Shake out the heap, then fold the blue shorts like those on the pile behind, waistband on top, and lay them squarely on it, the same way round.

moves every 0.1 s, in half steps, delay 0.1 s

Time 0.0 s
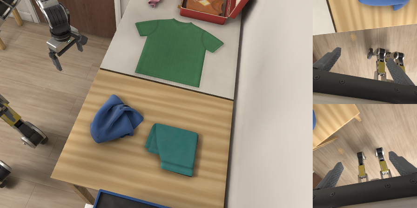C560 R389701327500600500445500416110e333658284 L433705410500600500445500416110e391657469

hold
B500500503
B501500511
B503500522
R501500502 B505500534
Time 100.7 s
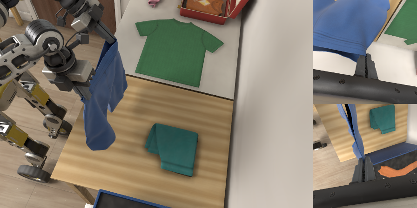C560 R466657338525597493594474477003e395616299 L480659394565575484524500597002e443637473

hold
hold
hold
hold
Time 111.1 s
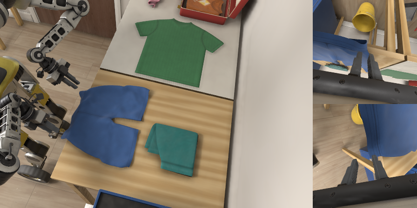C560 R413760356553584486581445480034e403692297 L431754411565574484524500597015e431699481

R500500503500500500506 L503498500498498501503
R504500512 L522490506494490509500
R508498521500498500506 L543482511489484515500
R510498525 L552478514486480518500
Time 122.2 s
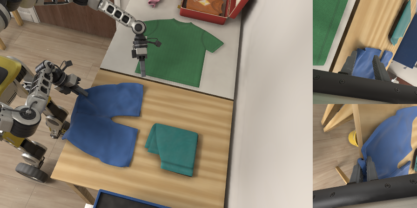C560 R440761402561579494578438492009e408696337 L507746423512569429502428430039e437686488

R498500524500492500500 L490500544500492500500 B500500477
R497500527500492500500 L491500546500492500500 B500500477
R497500527500492500500 L491502549498492501500 B500500478
R497500527500490500500 L492500547500492500500 B500500479
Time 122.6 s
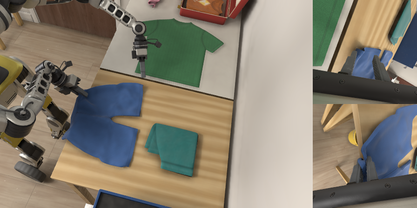C560 R440761402561579493578438491009e404697337 L507746422511569429502428431039e439683489

R499500526500490500500 L491500546500490500500 B500500479
R499500526500492500500 L492500543500492500500 B500500480
R499500526500492500500 L492500543500492500500 B500500483
R498500524500492500500 L492500540500492500500 B500500485
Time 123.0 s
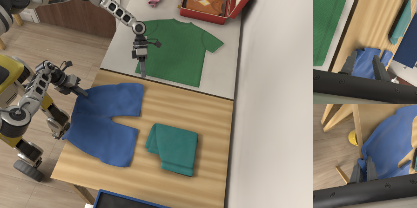C560 R440761402561579494578438492009e401697337 L507746423511569429502428430039e440680490

R498500521500494500500 L493500537500494500500 B500500487
R499498518500494500500e505494514 L495500534500494500500 B500500489
R499500516500494500500 L496500528 B500500492
R499500513500496500500 L496500522500496500500 B500500494
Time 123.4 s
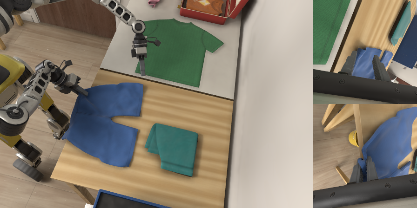C560 R440761403561579494578438493009e400696338 L506746425512569429503428430039e440678491

R498500511500496500500 L496500518500496500500
R499500508 L496500515
R499500506500498500500 L498500511500498500500
R501500504 L499500508
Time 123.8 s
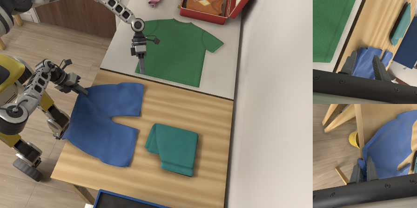C560 R440761405561579495579438494009e399696339 L506746428514569429504428430039e439676492

R500500503
hold
hold
L499504498500502500506
L497518490498510504500
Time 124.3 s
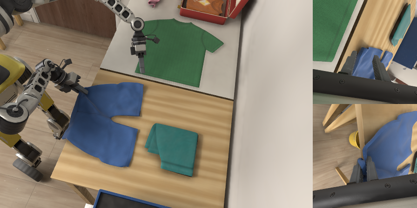C560 R440761405561579495579438494009e399696339 L506746428514569429504428430039e439676492

L498536480496520508506
L497544475496524508500
L496542474495522506500
L495524469496514505500
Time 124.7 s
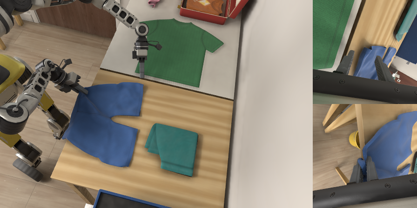C560 R440761405561579495579438494009e399696339 L505754424500568426498426432051e444686483

L495508466
L495504462
L495504459
L495504459
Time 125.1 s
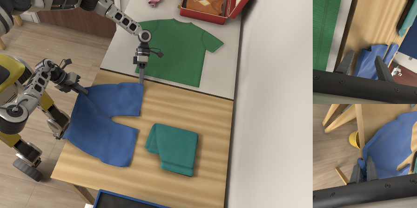C560 R439761405561579495579438494009e399696339 L504755418496567426496426433051e445688480

L497504462
L497504475
L498504487
hold
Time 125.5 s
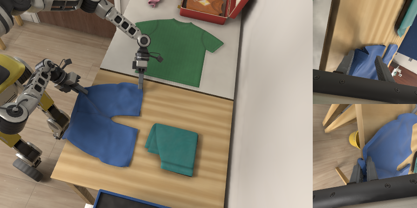C560 R439761405561579495579438494009e399696339 L503755412496567426496426433051e446688479

hold
L498506494497500500490
L498508494497500500481
L502506499
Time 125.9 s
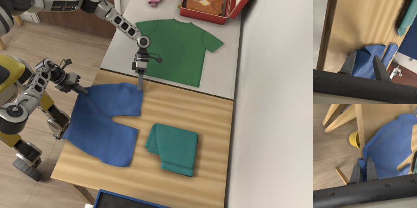C560 R440761405561579495579438494009e399696339 L503757411496567426496426433032e446689479

L501504502500500500490
L500506503
L500506503500498500490
L501506502
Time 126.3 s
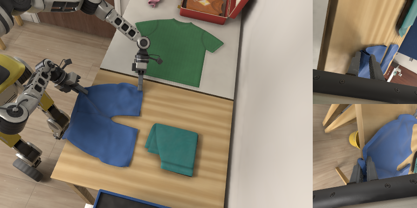C560 R440761405561579495579438494009e399696339 L503758411496567426496426433012e446690478

L501506502500500500494
L500508503
L500508503
hold
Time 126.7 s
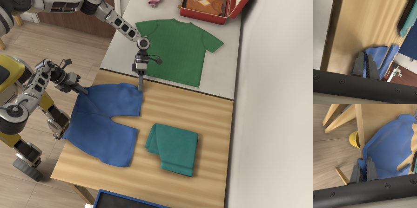C560 R440761405561579495579438494009e399696339 L503759412496567426496426433008e446690478

hold
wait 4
R503484498508512501500e493512490 L506478491506498495500
R508466494517526503500e487522485 L509454481513498491500
R509460491521530505500e488518487 L511444477516498491500
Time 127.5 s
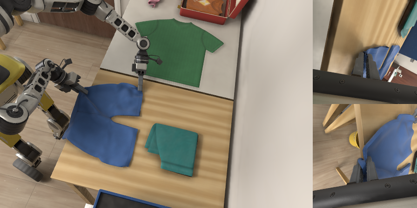C560 R440758405560580495579440487009e398698338 L504756410498569428495428431008e446687480

R509460491521530505500e495508489 L511446477516498491500
R510462493520530503500e497502492 L511446477515498489500
R510462493520530503500 L509446479515496489500
R506468488518530501500 L503454473516498491500
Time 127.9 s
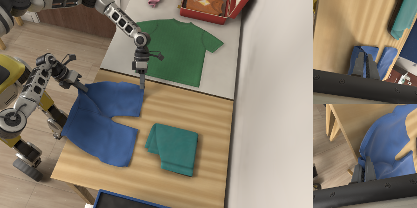C560 R442750403557582494574446460005e397699336 L506744405505577437491437423008e448679481

R500478483517528500500 L498466467519498491500
R498480480517528500500 L497472462520498493500
R498480480517528500490 L499470464519498491500
R499480481516528498500 L497470465517498493500
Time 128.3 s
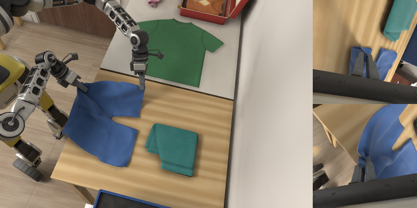C560 R442744399555583493563454438004e395702332 L506737398511585448489449415008e452676477

R499482481516530498500e501498487 L497470465517498493500e520484473
R499482481517530500500 L497470465519498491500
R499480481517528500500 L498470467519498491500
R496480481516528501500 L497470465519500491500
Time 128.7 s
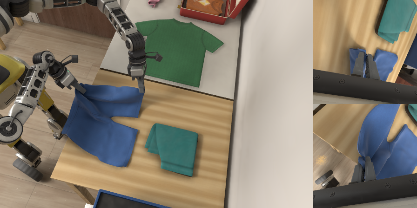C560 R442740395554584492548462421004e394703330 L505730391517590460487462408008e456673471

R496482481516528501500 L497472465519500491500
R498488480516530498500 L496480464517500493500
R496492478516532495500 L493488463515500497500
R496496478516532495500 L493492463513502498500
